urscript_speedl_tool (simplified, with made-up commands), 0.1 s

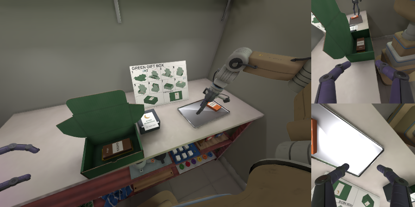R 268 424 458, -20 97 11, -55 -1 -84, 69, tips 0 -43 146, 0 42 147. L -391 347 124, 73 56 38, 34 17 -92, 60, tips 0 39 147, 0 -38 146. Base. Head -26 40. Camera 1322, 0 64 76, 100 0 0

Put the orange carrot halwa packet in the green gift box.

right: speedl(in_tool([0.107, -0.206, -0.025, 0.04, 0.01, 0.45]), a=5)
right: rq_move(116)
right: set_thumb([0.000, 0.000, 0.000])
right: set_index([0.000, 0.000, 0.000])
left: speedl(in_tool([0.000, 0.000, 0.000, 0.00, 0.00, 0.00]), a=5)
left: rq_move(132)
left: set_thumb([0.000, 0.000, 0.000])
left: set_index([0.000, 0.000, 0.000])
set_base([0.000, 0.000, 0.00])
set_head([0.00, 0.00])
